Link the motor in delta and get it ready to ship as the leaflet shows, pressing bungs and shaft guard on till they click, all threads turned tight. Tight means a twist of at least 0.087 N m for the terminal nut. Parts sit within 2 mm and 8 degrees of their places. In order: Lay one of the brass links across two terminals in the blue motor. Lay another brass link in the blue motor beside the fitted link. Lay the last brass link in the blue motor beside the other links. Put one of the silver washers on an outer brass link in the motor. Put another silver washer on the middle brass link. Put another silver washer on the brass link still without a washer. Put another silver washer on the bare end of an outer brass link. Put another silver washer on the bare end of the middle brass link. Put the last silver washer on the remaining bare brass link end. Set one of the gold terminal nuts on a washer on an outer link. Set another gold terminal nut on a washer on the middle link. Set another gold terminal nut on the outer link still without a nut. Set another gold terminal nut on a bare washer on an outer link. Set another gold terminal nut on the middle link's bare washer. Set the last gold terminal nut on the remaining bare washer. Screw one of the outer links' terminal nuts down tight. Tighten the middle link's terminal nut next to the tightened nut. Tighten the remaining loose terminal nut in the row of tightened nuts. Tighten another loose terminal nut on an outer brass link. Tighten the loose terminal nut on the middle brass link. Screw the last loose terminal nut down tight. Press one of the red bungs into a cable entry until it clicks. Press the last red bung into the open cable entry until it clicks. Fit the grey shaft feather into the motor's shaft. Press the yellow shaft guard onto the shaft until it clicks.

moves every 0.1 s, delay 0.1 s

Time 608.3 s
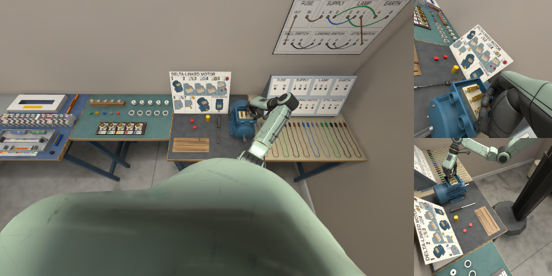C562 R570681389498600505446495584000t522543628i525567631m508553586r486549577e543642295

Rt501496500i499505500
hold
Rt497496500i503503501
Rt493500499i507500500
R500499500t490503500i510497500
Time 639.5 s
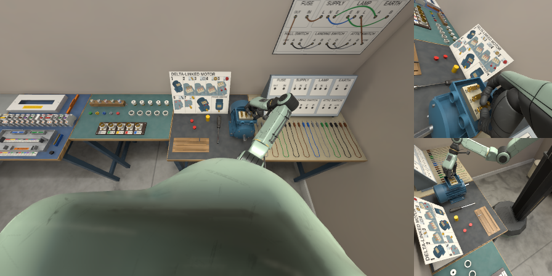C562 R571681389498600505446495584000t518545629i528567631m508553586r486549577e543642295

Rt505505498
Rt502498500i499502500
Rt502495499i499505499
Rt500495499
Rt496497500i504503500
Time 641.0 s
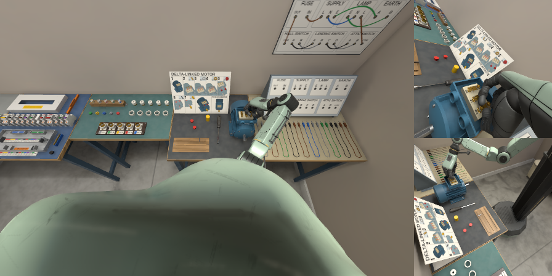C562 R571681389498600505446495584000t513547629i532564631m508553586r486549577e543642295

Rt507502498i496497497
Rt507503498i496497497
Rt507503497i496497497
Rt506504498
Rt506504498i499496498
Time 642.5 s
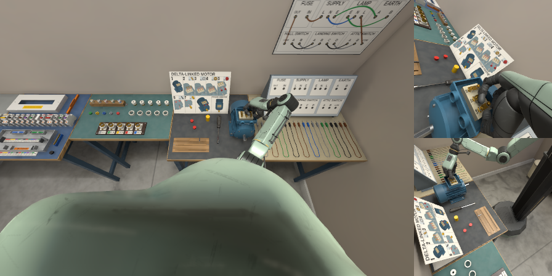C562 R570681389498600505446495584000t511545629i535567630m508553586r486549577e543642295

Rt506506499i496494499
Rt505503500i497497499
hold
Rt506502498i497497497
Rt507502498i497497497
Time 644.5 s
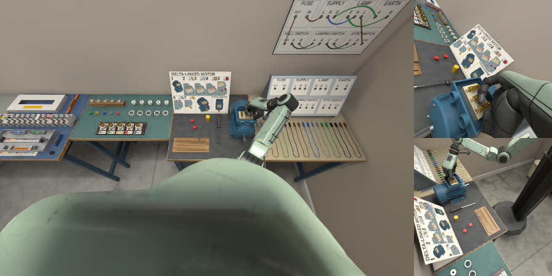C562 R570681389498600505446495584000t511546628i535566630m508553586r486549577e543642295

hold
Rt505503499i497497498
Rt506502499
Ri496497497
Rt507502498i496497497
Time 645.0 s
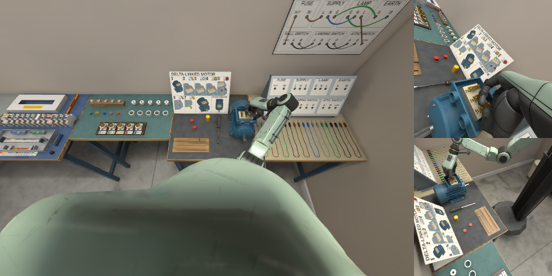C562 R571681389498600505446495584000t514547629i532565631m508553586r486549577e543642295

Rt507503497i496497497
Rt507503497i496497497
Rt506504497
Rt505504498i499496498
Rt502499500i499501500
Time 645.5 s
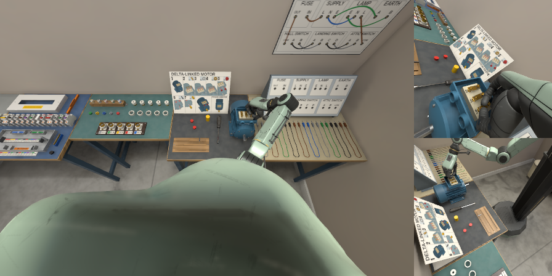C562 R571681389498600505446495584000t521544629i525567630m508553586r486549577e543642295

Rt502496500i500504500
Rt501495500i500505500
Rt497496500i503504500
Rt492500500i507500500
Rt489504500i510496500
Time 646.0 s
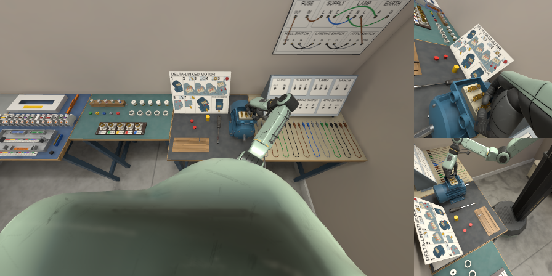C562 R570681389498600505446495584004t523540629i525572630m508553586r486549577e543642295

Rt490506500i507495500
Rt496506499i503495499
Rt501506499i498494499
Rt505507498i496493498
Rt506505500i496495499
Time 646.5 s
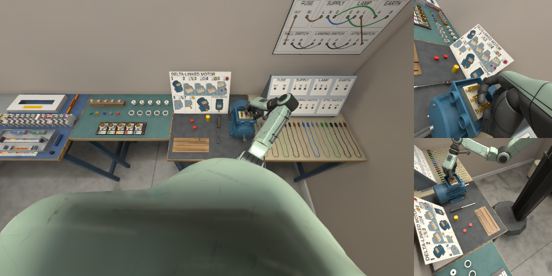C562 R570681389498600505446495584000t512546628i534565630m508553586r486549577e543642295

Rt505503500
Rt506502499i497497498
Rt506502498i497497497
Rt507502498i496497497
Rt507503497i496497497
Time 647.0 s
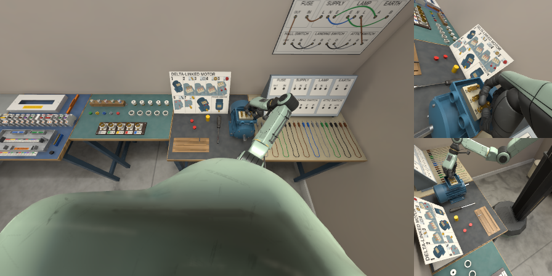C562 R571681389498600505446495584000t515546629i531565631m508553586r486549577e543642295

Rt506503497i496497497
Rt506504498
Rt505504498i498496498
Rt503500500i499500500
Rt502497500i499503500
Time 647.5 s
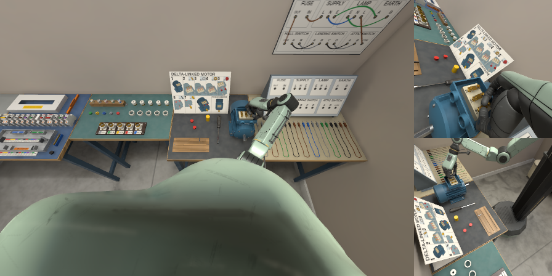C562 R571681389498600505446495584000t521544629i525567630m508553586r486549577e543642295

Rt501495500i499505500
Rt498496500i501505500
Rt494499500i505501500
Rt490503500i509497500
R500500500t489505500i509495500
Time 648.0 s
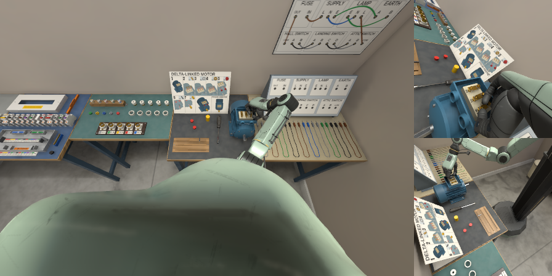C562 R570681389498600505446495584004t521540629i526572630m508553586r486549577e543642295

Rt493506500i505495500
Rt500506499i501495499
Rt505506498i497494498
Rt506506498i496494498
Rt505503500
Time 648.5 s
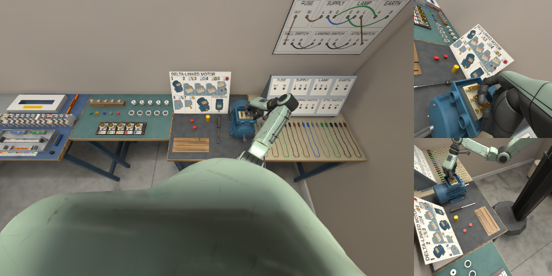C562 R570681389498600505446495584000t513548628i534564630m508553586r486549577e543642295

Rt505503499i497497498
Rt506502499i497497498
Rt506502498i496497497
Rt507502498i496497497
Rt507503497i496497497
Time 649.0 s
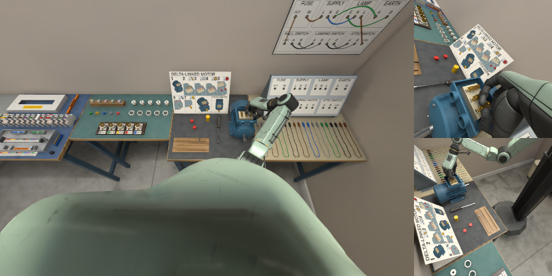C562 R571681389498600505446495584000t516546629i531566631m508553586r486549577e543642295

Rt506504498i496497498
Rt506504498
hold
Rt502498500i499502500
Rt501495500i499505500
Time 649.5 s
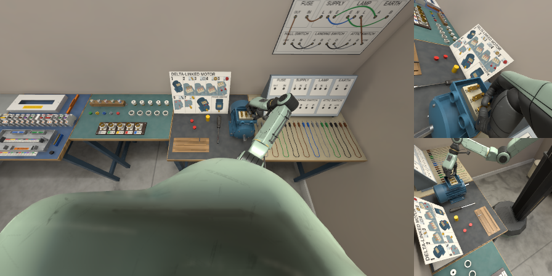C562 R571681389498600505446495584000t522544629i525567631m508553586r486549577e543642295

Ri500505500
Rt496497500i503503500
Rt492501500i508499500
Rt489505500i510496500
Rt491506500i507495500
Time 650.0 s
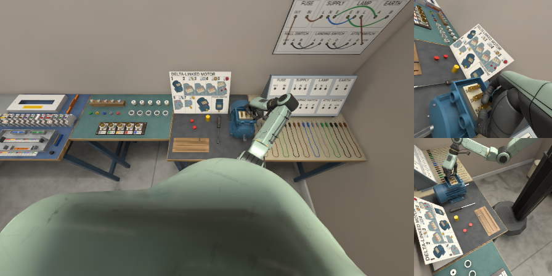C562 R570681389498600505446495584003t519540629i528572630m508553586r486549577e543642295

Rt497506499i503494499
Rt503506499i498494499
Rt506506498i496493498
Rt505504499
Ri497497498
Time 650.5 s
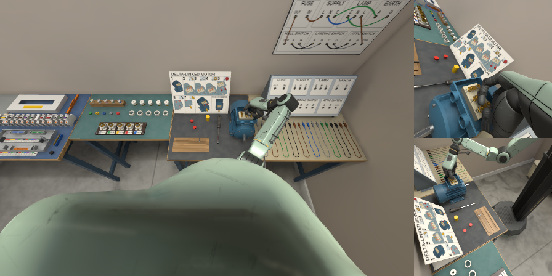C562 R570681389498600505446495584000t513548628i533564630m508553586r486549577e543642295

Rt505503499i496498498
Rt506502499
Rt507502498i496497497
Rt507503497i496497497
Rt507503497i496497497
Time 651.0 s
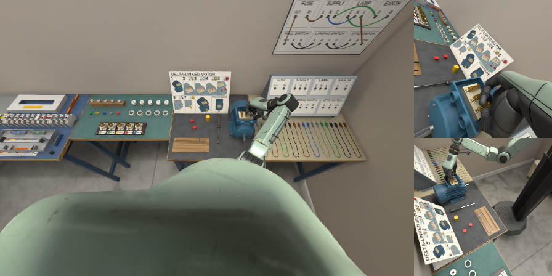C562 R571681389498600505446495584000t516546629i530566631m508553586r486549577e543642295

hold
Rt506504498i499496498
Rt502499500i499501500
Rt502496500i499504500
Rt500495500i499505500
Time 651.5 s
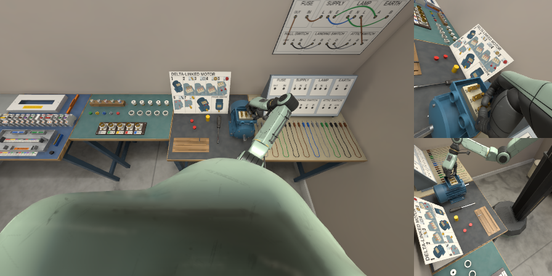C562 R570681389498600505446495584000t523544629i525567630m508553586r486549577e543642295

Rt498496500i502504500
Rt493500500i506500500
R500500500t490504500i510497500
Rt490506500i509495500
Rt494506499i504495499
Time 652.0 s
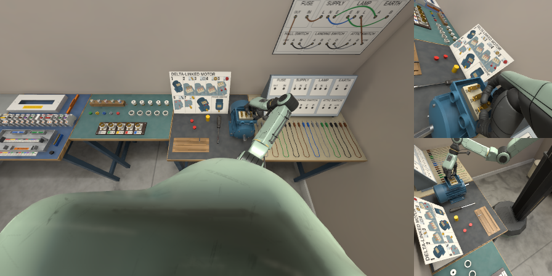C562 R570681389498600505446495584002t517541629i530571630m508553586r486549577e543642295

Rt500506499i499494499
Rt505506499i496494499
Rt506506499i496494499
Rt505503500i497497499
Rt505502499
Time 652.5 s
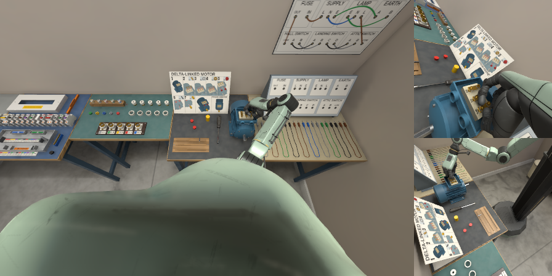C562 R570681389498600505446495584000t513548629i533564631m508553586r486549577e543642295

Rt506502498i497497497
Rt507502498i496497497
Rt507502498i496497497
Rt507503497i496497497
Rt507504497i497497497
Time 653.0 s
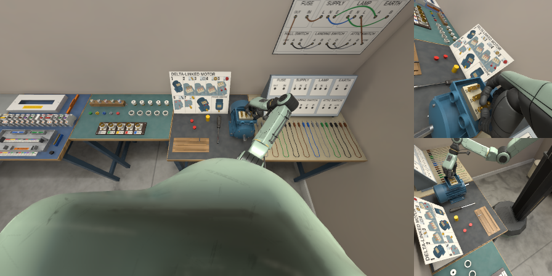C562 R570681389498600505446495584000t517545629i529566631m508553586r486549577e543642295

hold
Ri499496498
Rt502498500i499502500
Rt501495500i499505500
Rt499495500i500505500
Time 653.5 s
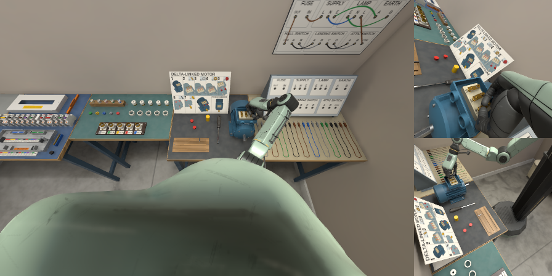C562 R570681389498600505446495584000t522544628i525568630m508553586r486549577e543642295

Rt495497500i504502500
Rt491502500i509498500
Rt489505500i510495500
Rt492506500i506495500
Rt498506499i501495499
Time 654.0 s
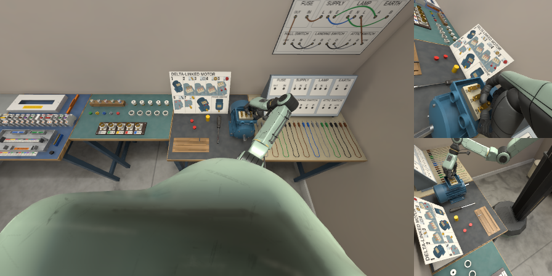C562 R570681389498600505446495584001t514542629i533570630m508553586r486549577e543642295

Rt504506499i497494499
Rt506506499i496494499
R500500500
Rt505503499i497497498
Rt506502499
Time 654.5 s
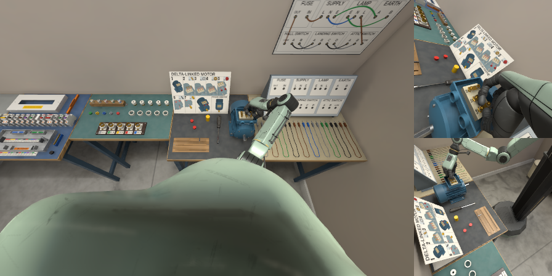C562 R570681389498600505446495584000t513548629i532564631m508553586r486549577e543642295

Ri496497497
Rt507502498i496497497
Rt507503497i496497497
Rt507503497i497497497
Rt506504498
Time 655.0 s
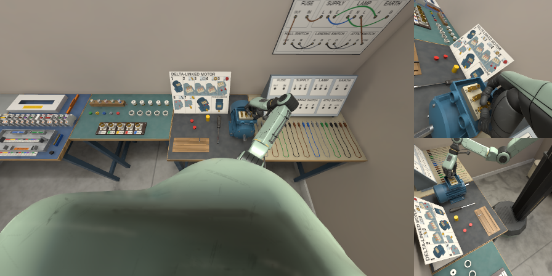C562 R570681389498600505446495584000t518545629i528567631m508553586r486549577e543642295

Rt505505498i499496498
Rt502499500i498501500
Rt502496500i499504500
Rt500495500i499505500
Rt497496500i503504500
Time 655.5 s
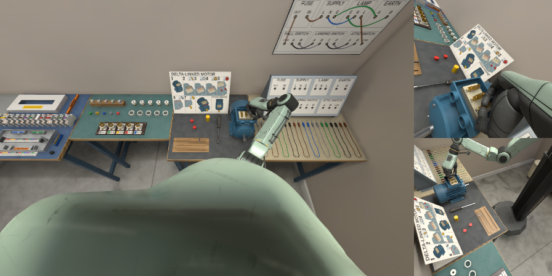C562 R570682389498600505446495584000t523543629i524568630m508553586r486549577e543642295

Rt492500500i507500500
Rt489504500i510496500
Rt490506500i508495500
Rt496506499i503495499
Rt502506499i498494499
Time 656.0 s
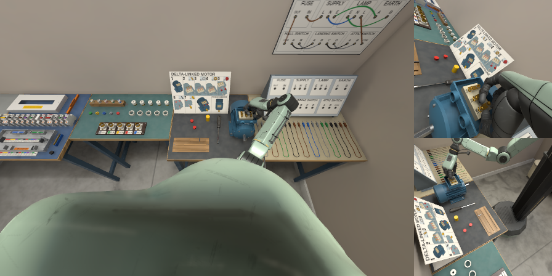C562 R570682389497600505446495584000t512543629i534568630m508553586r486549577e543642295

Rt506507499i496494499
Rt506505500i496495499
Rt505503499
Ri497497498
Rt506502498i497497497
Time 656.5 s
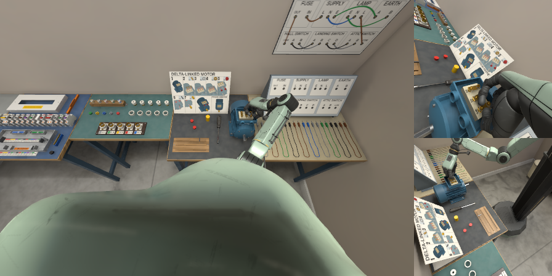C562 R570681389498600505446495584000t513548629i532565631m508553586r486549577e543642295

Rt506502498i496497497
Rt507503498i496497497
Rt507503497i496497497
Rt507504497
hold
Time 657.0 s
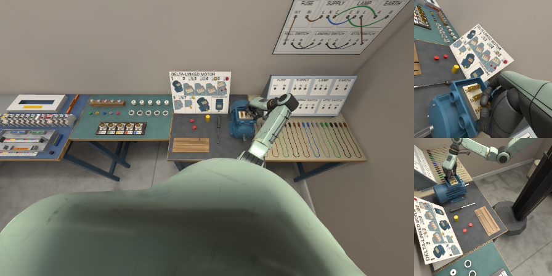C562 R570681389498600505446495584000t519544629i527567631m508553586r486549577e543642295

Rt503500500i499500500
Rt502497500i499503500
Rt501495500i499505500
Rt498496500i501504500
Rt494499500i505501500
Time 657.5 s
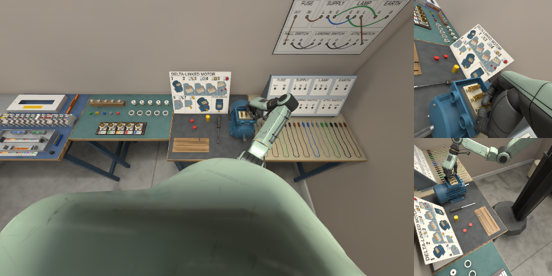C562 R570682389498600505446495584001t524541629i525570630m508553586r486549577e543642295

Rt490503500i509497500
Rt489505500i509495500
Rt493506500i505495500
Rt499506499i500495499
Rt504506499i496494499
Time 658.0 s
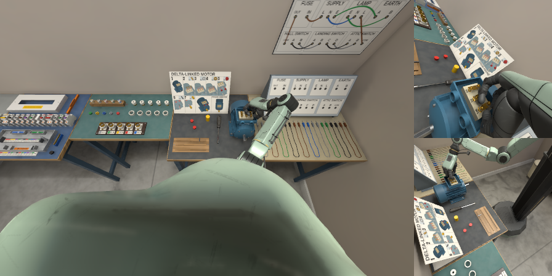C562 R570682389498600505446495584000t511544629i535567630m508553586r486549577e543642295

R500500500t506506498i496494498
Rt505503500i497497499
Rt505503499
Rt506502499i497497498
Rt507502498i497497497
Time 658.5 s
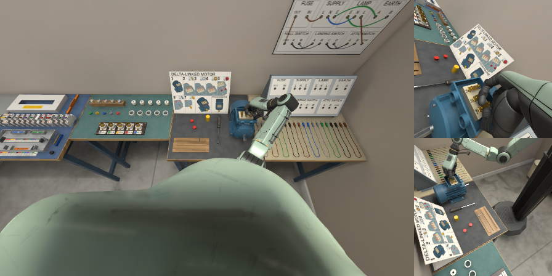C562 R570681389498600505446495584000t513547629i532565631m508553586r486549577e543642295

Rt507502498i496497497
Rt507503497i496497497
Rt507504497i496497497
hold
Rt505505498i499496498
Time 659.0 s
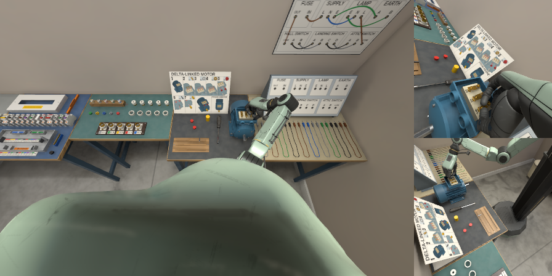C562 R571681389498600505446495584000t520544629i526567631m508553586r486549577e543642295

Rt502498500i499502500
Rt502495500i500505500
Rt500495500
Rt496497500i504503500
Rt491501500i507499500
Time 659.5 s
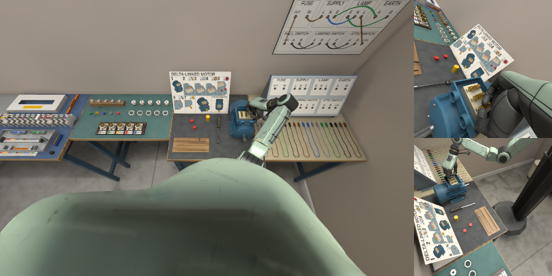C562 R570682389498600505446495584003t523540629i525571630m508553586r486549577e543642295

Rt489505500i510495500
Rt492506500i507495500
Rt497506499i502495499
Rt502506499i497494499
Rt505506499i496494499
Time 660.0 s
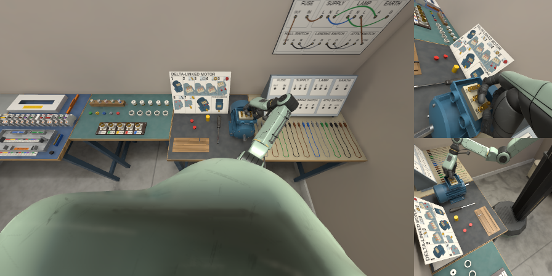C562 R570682389498600505446495584000t511545629i535566630m508553586r486549577e543642295

Rt505504499
Rt505503499i497497498
Rt506502499
Rt506502498i496497497
Rt507502498i496497497
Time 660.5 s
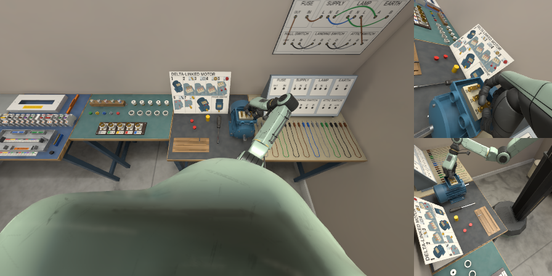C562 R570681389498600505446495584000t514547629i532565631m508553586r486549577e543642295

Rt507503497i496497497
Rt507504498i497497498
Rt506504498
Rt506505498i499496498
Rt503499499i499501499
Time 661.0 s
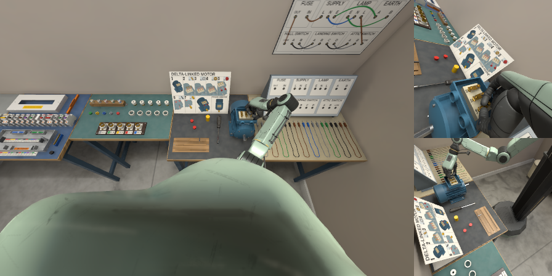C562 R570681389498600505446495584000t521544629i526567631m508553586r486549577e543642295

Rt502496499i499504499
Rt500495500i499505500
Rt497496500i501504500
Rt493500500i506500500
Rt489504500i509497500
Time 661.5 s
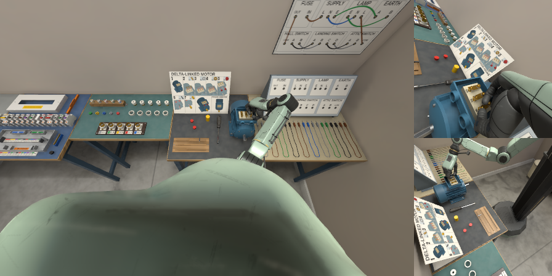C562 R570682389498600505446495584004t523540629i525572630m508553586r486549577e543642295

Rt490506500i509495500
Rt495506500i505495500
Rt501506499i500494499
Rt505506499i496494499
Rt505506499i495494499
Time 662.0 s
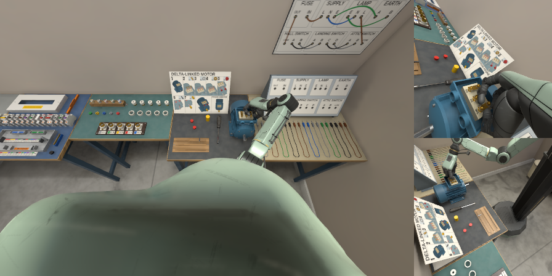C562 R570682389498600505446495584000t512546628i535565630m508553586r486549577e543642295

Rt505503500i497497499
Ri497497498
Rt506502498i497497497
Rt507502498i496497497
Rt507502498i496497497
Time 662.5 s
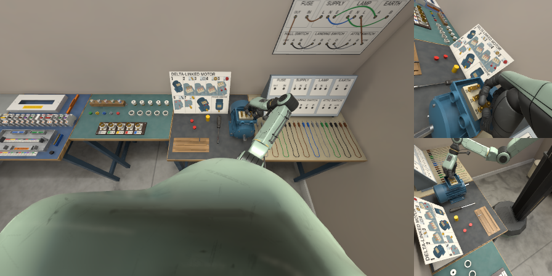C562 R570681389498600505446495584000t514547629i531565631m508553586r486549577e543642295

Rt507503497i496497497
Rt507504497
hold
Rt505504498
Rt502497500i499502499
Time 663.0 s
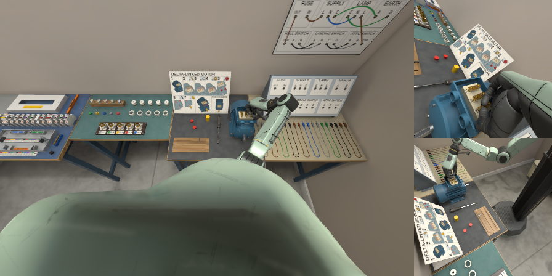C562 R570682389498600505446495584000t521544628i526568631m508553586r486549577e543642295

Rt501495500i498505499
Rt499495500i500505500
Rt495498500i504502500
Rt491502500i509498500
Rt489505500i510495500
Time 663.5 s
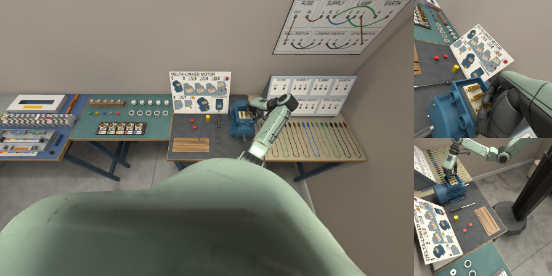C562 R570682389498600505446495584004t521540628i526572630m508553586r486549577e543642295

Rt492506500i506495500
Rt498506500i501495500
Rt504506499i497494499
Rt506506498i496494498
Rt505503499
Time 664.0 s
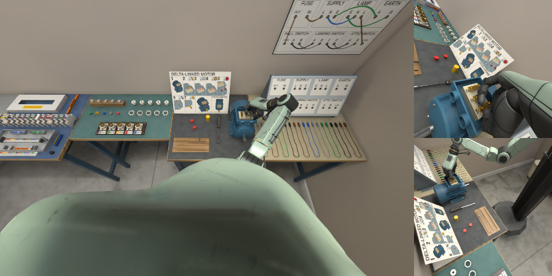C562 R570682389498600505446495584000t512547628i534564630m508553586r486549577e543642295

Rt505503499i497497498
Rt506502499i496497498
Rt507502499i496497498
Rt508502498i496497497
Rt508502497i496497497
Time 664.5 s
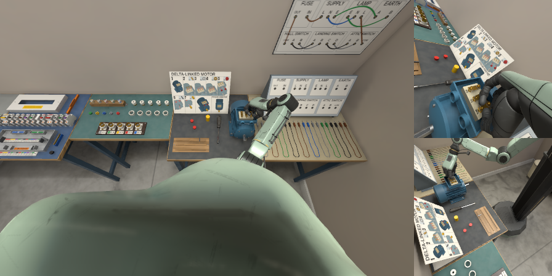C562 R571681389498600505446495584000t514547629i530566631m508553586r486549577e543642295

Rt508503497i496497497
Rt508503498
Rt508503498i499497499
Rt506498500i499502500
Rt505495500i499505500
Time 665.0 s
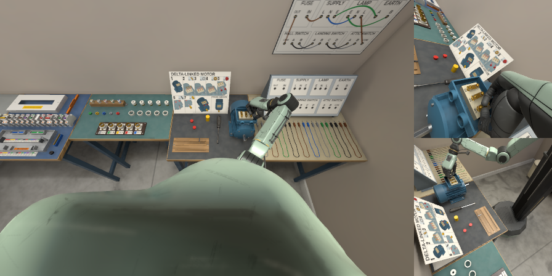C562 R571682389498600505446495584000t518545628i525566630m508553586r486549577e543642295

Rt503495500i500506500
Rt497496500i502504500
Rt492500500i507500500
Rt489504500i510496500
Rt490506500i508495500
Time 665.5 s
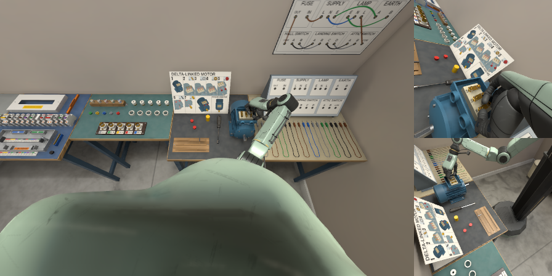C562 R570682389498600505446495584003t519540628i527572630m508553586r486549577e543642295

Rt496506500i503495500
Rt502506499i498494499
Rt506506499i496493499
Rt506504499
Ri497497499
